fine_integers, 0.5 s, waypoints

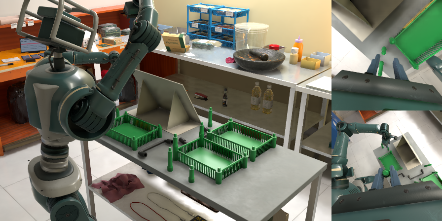R 390 137 1422, 2 57 -82, 100 -2 2, 18. L 421 452 1003, 3 -2 -100, -63 -77 0, 37. Base. Camera -270 -1314 1726, 44 80 -40, 87 -49 -1
39002,13679,142228,-18931,-18703,-6097,1797,42067,45209,100294,29460,-10545,515,3698,0,0,0

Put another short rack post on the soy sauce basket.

38988,13730,142206,-19026,-18708,-6135,29,41649,46759,94872,29514,-10576,393,3698,7,-9,0
